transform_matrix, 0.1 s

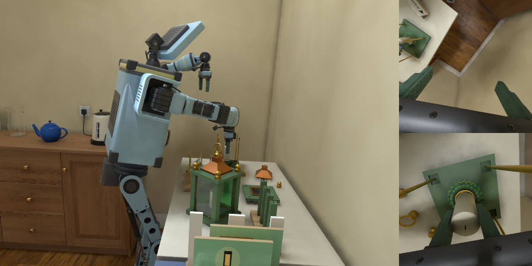R 513 74 108, 0 -1 -100, 39 92 -1, 39. L 468 397 446, 0 0 -100, 0 100 0, 110. Base. Camera -274 -1443 622, 36 90 -24, 93 -36 5
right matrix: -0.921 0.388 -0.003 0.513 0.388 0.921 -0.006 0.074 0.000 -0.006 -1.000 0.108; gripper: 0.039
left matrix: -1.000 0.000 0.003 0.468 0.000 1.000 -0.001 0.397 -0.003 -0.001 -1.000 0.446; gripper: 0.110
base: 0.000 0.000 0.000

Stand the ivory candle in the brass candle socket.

right matrix: -0.921 0.389 0.000 0.513 0.389 0.921 0.001 0.073 0.000 0.001 -1.000 0.102; gripper: 0.000
